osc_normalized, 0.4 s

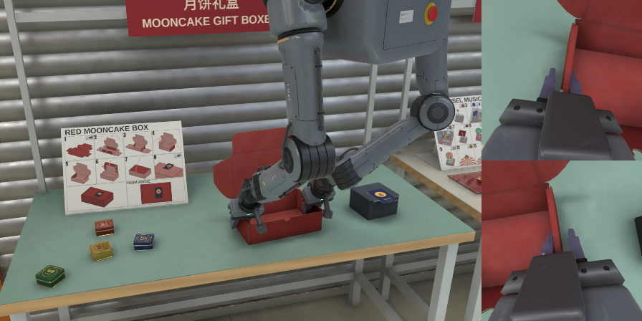R 268 -107 38, 53 -26 -81, -35 -93 7, 26. L 358 130 35, 57 -15 -81, -36 -93 -8, 25. Base. Camera -644 973 775, 70 -60 -37, -65 -76 -1

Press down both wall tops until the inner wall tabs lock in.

[0.116, -0.331, 0.001, -0.005, -0.004, 0.141, 0.49, -0.023, -0.291, 0.001, 0.001, 0.000, 0.136, 0.50, 0.000, 0.000, 0.000]
